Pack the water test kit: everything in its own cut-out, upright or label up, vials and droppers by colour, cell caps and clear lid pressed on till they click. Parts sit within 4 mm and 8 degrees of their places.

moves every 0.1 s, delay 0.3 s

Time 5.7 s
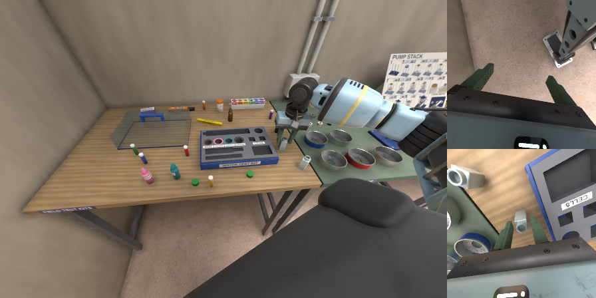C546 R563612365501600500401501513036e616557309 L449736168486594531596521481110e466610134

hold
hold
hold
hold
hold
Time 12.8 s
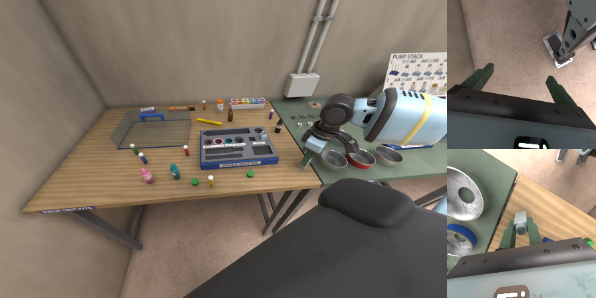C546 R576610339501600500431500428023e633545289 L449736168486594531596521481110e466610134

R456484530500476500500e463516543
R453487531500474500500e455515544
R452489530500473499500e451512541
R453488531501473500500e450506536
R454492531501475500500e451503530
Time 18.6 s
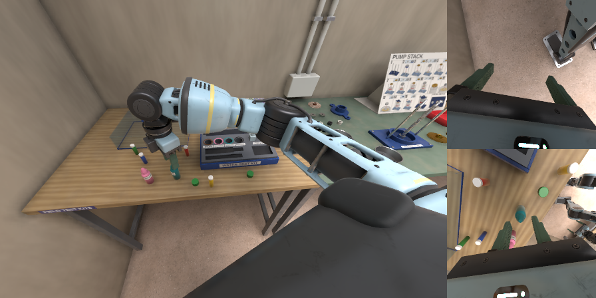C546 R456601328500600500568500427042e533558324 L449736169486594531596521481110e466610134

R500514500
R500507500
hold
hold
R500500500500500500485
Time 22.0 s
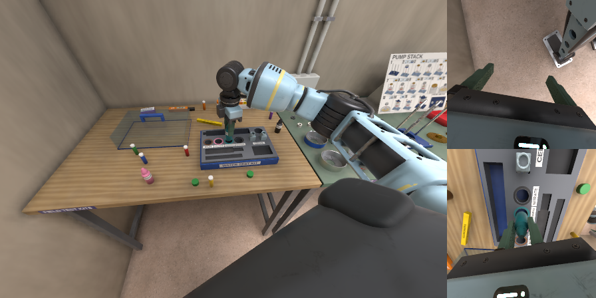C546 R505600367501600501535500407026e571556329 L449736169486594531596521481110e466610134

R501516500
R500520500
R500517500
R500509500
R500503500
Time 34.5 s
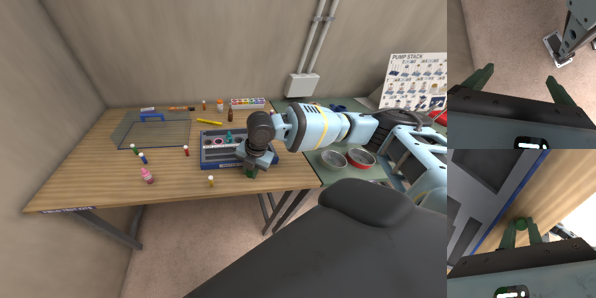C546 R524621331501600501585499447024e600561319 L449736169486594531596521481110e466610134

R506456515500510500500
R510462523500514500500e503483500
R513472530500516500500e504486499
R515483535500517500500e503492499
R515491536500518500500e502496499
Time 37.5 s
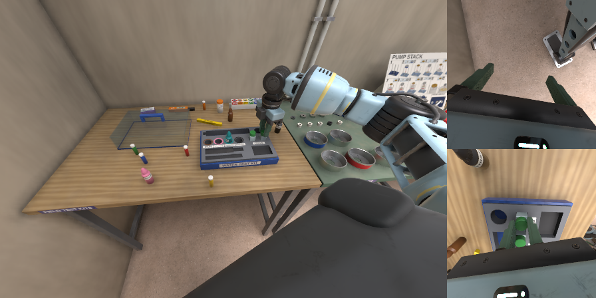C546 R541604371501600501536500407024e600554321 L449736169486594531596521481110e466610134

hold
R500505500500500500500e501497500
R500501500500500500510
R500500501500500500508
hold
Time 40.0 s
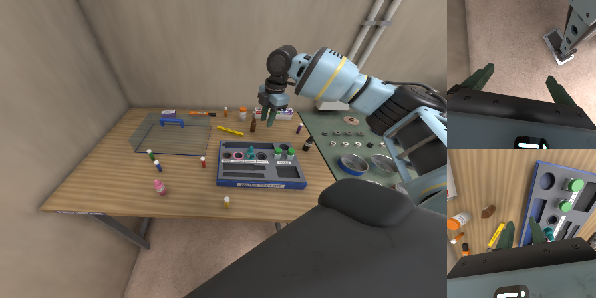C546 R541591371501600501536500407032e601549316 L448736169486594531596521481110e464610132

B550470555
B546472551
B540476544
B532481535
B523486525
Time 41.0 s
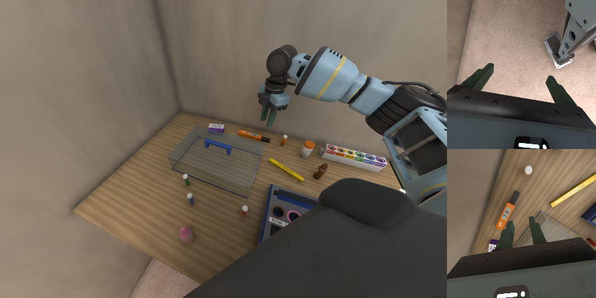C546 R541591371501600500536500407032e599549320 L449736168486594531596521481110e466610133

hold
hold
hold
R494500508500508500500
R489501517500518500500
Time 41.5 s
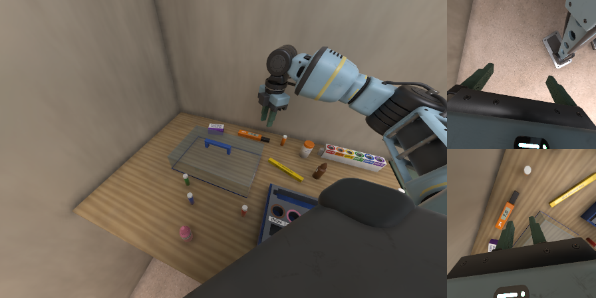C546 R541591371501600500536500407032e599549321 L449736168486594531596521481110e466610134

R485502523500525500500
R485506523500530500512
R487517520500532501500
R490529515500531501500
R494538510500526500500
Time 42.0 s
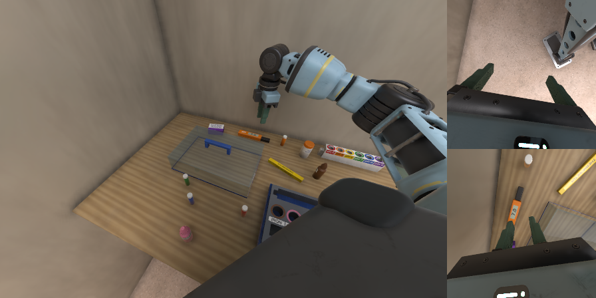C546 R537591378501600500508500400033e592549324 L449736168486594531596521481110e466610134

R497540506500520500500e495513500
R499534503500511500500
R500524501500504500500
R500512500
hold
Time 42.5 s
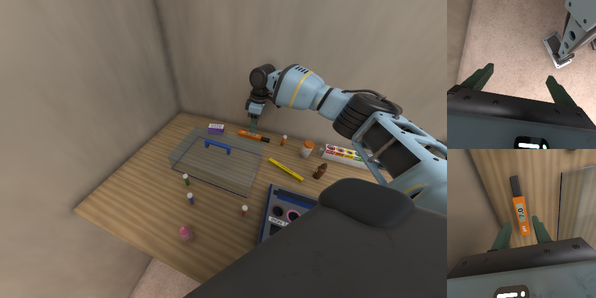C546 R533608384501600500462500408044e584555326 L449736168486594531596521481110e466610134

R500500500
hold
R500501500
R500506499
R500511499500500499496
R500512499
R500509500
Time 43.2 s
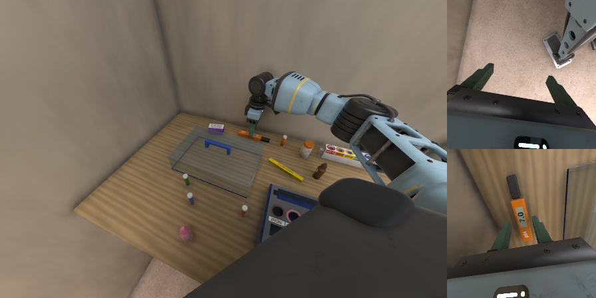C546 R533613384501600500461500408044e584558326 L449736168486594531596521481110e466610134

R500505500
hold
hold
R500500500500500500484
hold
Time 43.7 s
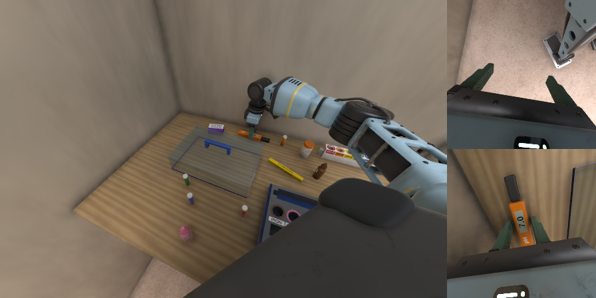C546 R533618384502600500461500408040e583560326 L449736169486594531596521481110e466610134

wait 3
R500500500500500500495
hold
hold
R500485500
R500469499
R502455495
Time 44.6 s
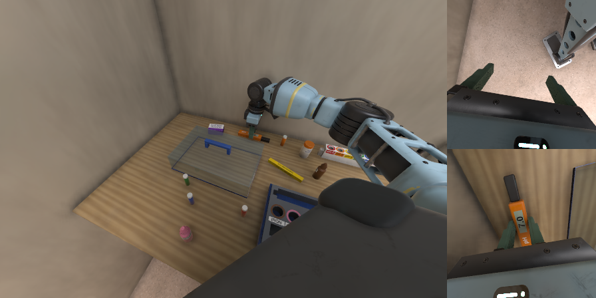C546 R533618384502600500461500408027e583560326 L449736168486594531596521481110e466610134

R505451489e511480499
R512456479e523481494
R517466469
R522481461
R523493459
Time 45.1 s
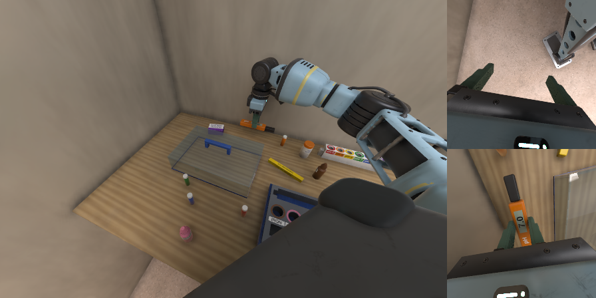C546 R534599381501600500461501408027e586554326 L449736168486594531596521481110e466610134

R520500465
R514500475
R507501487
hold
hold
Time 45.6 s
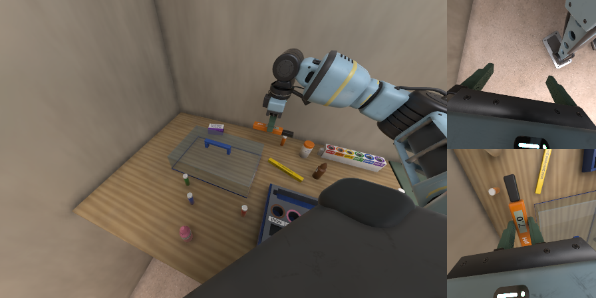C546 R545591362501600501460501408027e605550318 L449736169486594531596521481110e466610134

hold
B498499499
B494497496
B492495495
hold
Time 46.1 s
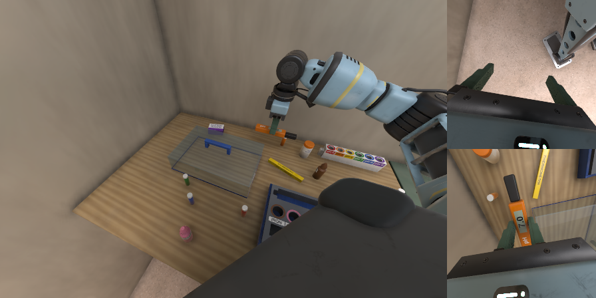C546 R546592360502600500460500408027e607550316 L449736168486594531596521481110e466610134

B498498499
hold
B499499499
B497499498
B496498498
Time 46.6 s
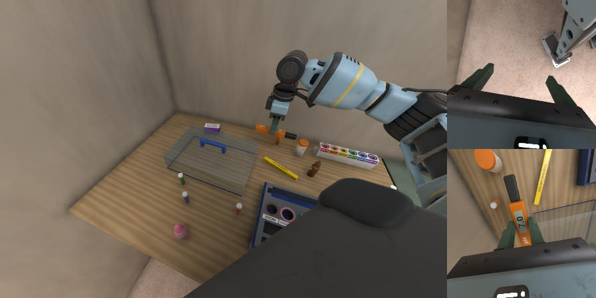C546 R546592360501600500460501408027e607550316 L449736168486594531596521481110e466610134

B495497498
B495497497
B495496496
B494496496
B493496496
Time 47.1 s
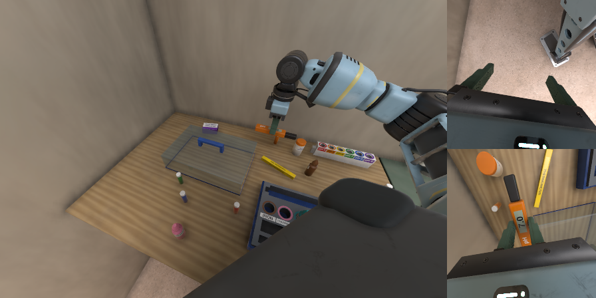C546 R546592360502600500460501408027e607550316 L449736168486594531596521481110e466610134

B492495496
B492495495
B492495495
B492495495
B491494495
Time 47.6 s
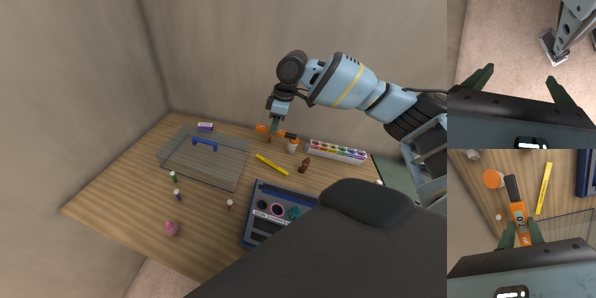C546 R546592360502600500460501408027e607550316 L449736169486594531596521481110e465610134

B491494494
B491494494
B491494494
B491494494
B491494495
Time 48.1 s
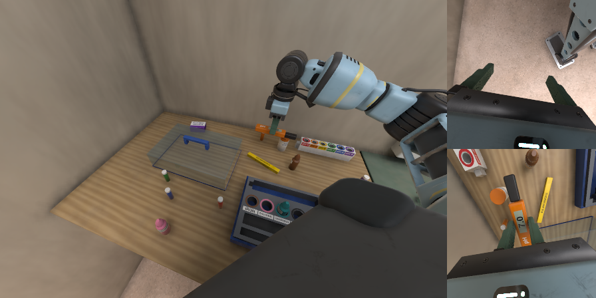C546 R546592360501600500460501408027e606550316 L449736169486594531596521481110e465610134

B491494495
B491495495
B492495494
B492495495
B492495495
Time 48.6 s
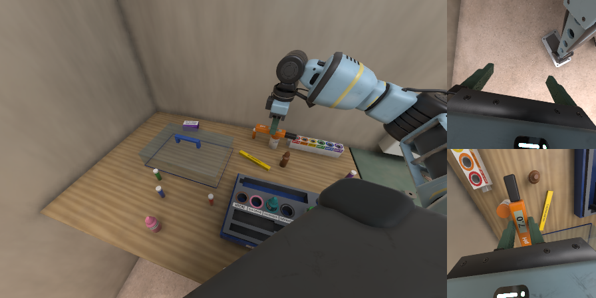C546 R546592360501600500460501408027e607550316 L449736168486594531596521481110e465610134

B493495496
B493495496
B494496496
B495497497
B495497497
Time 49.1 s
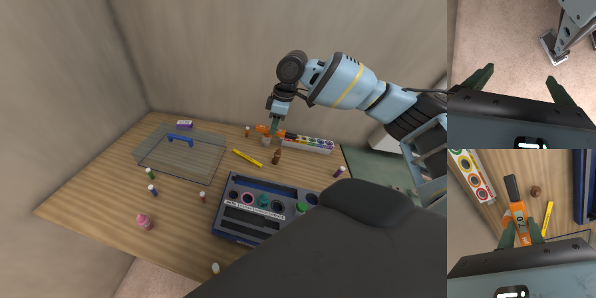C546 R546592360501600500460501408027e607550316 L449736169486594531596521481110e465610134

B496497497
B497498498
B497499499
hold
B499499499
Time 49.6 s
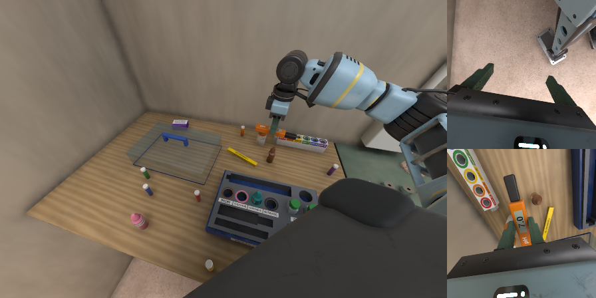C546 R546592360501600500460501408027e607550316 L449736169486594531596521481110e466610134

hold
R500500500
hold
hold
hold
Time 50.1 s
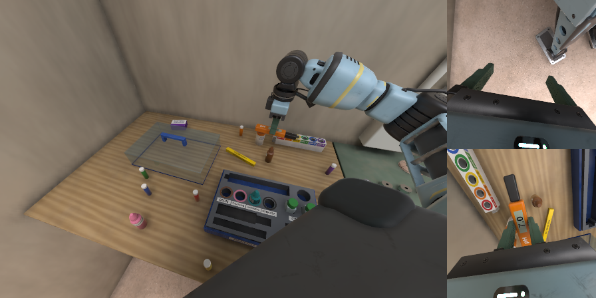C546 R546592360501600500460501408027e607550316 L449736168486594531596521481110e466610134

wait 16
B497501502
B486504508
B470507517
B456510524
B451512527
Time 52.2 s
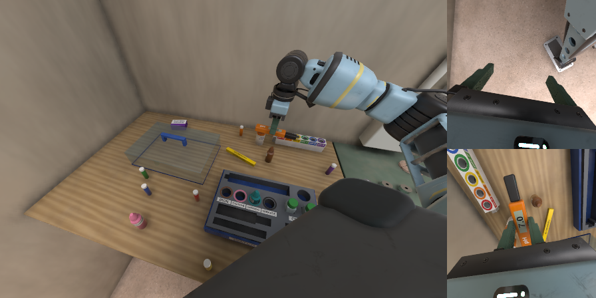C546 R546592360501600500460500408027e607550315 L449736168486594531596521481110e466610134

B454511525
B465508519
B481504510
hold
hold
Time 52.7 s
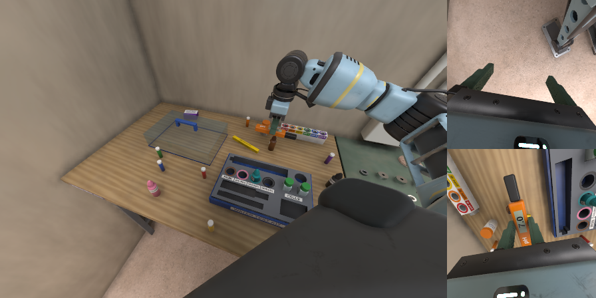C546 R546591360502600500460501408027e607550317 L449736169486594531596521481110e466610135

hold
hold
hold
hold
hold
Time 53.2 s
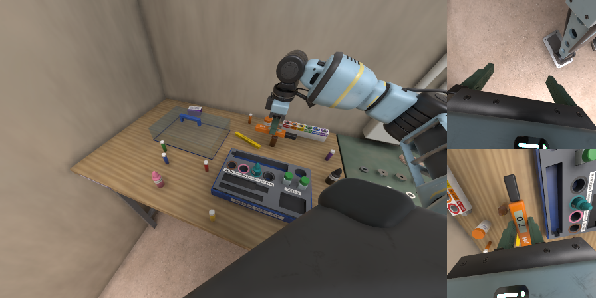C546 R546592360502600500460500408027e608550315 L449736168486594531596521481110e466610133

R494494491
R487489480
R478489470
R473494463500499500500
R471498459
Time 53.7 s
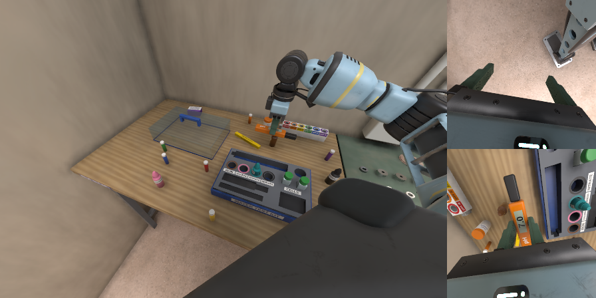C546 R545591359501600500460500408027e607550316 L449736168486594531596521481110e466610134

R470500458499499500500
R470502458e485500509
R471504459499499500500
R472510460499498500500
R473517462
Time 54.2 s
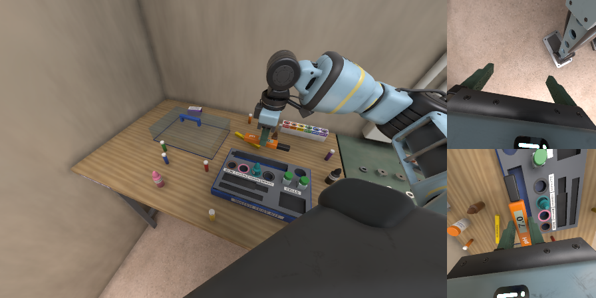C546 R531588340502600501461501408027e603551319 L449736168486594531596521481110e466610134

R479527470
R485533479
R492530488
R497523495
R500512499
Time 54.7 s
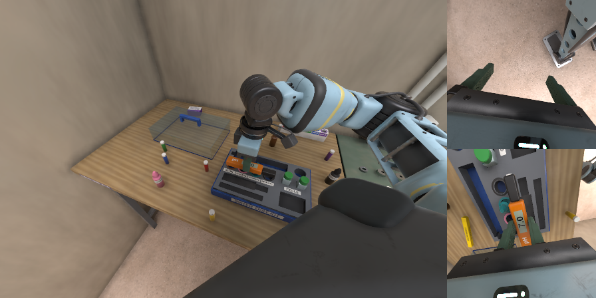C546 R517596320502600501463501407027e592554324 L449736169486594531596521481110e466610134

hold
hold
R499500501
R498501503
R499501502501500500500
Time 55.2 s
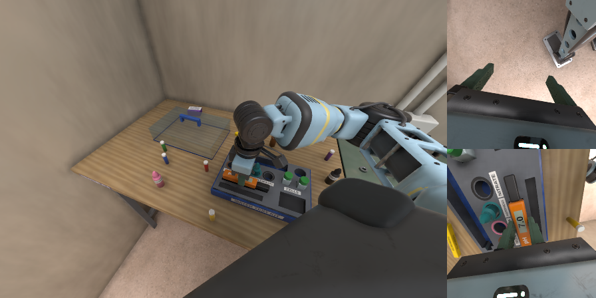C546 R515606317501600500463501407027e590559324 L449736169486594531596521481110e466610134

R500502501
R500506500e502499500
R500510500
R500508500
R500506500
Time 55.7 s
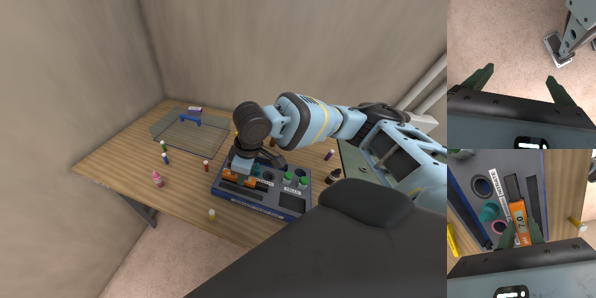C546 R514607317501600501463502407027e590560324 L449736169486594531596521481110e466610134

hold
hold
R500501500500500500510
R500501500500500500507
hold
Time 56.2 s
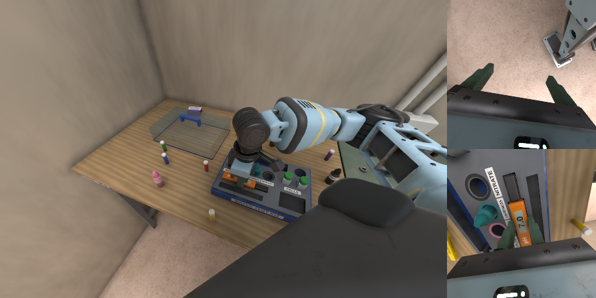C546 R514610317501600501463502407027e590560324 L449736169486594531596521481110e466610134

hold
R500497500
R500483500
R501468502
R508461509
